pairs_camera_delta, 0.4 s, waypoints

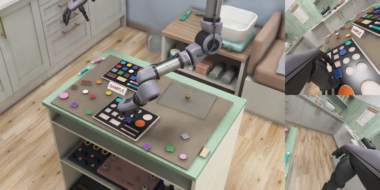R -357 -403 2020, 0 76 65, -96 19 -22, 96, tips 15 -12 123, 26 105 124, 5 106 125, -16 106 122, -40 102 103. L -63 99 1677, -1 76 65, 94 23 -26, 18, tips 15 -24 124, 22 -69 125, 5 -44 65, -12 -41 58, -28 -39 53. Base. Camera 1222, 0 -76 -65

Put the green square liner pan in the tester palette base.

R: position x=+0 y=+0 z=+0 | L: position x=+116 y=+50 z=-92 rotation rx=-0.1 ry=-12.0 rz=-10.5 grip=+2 thumb thumb_x=+0 thumb_y=+2 thumb_z=+0 index index_x=+0 index_y=-2 index_z=+0 middle middle_x=+0 middle_y=+0 middle_z=+10 ring ring_x=+0 ring_y=+2 ring_z=+7 little little_x=+0 little_y=+2 little_z=+6 | base forward=+0 left=+0 turn_left=+0.0
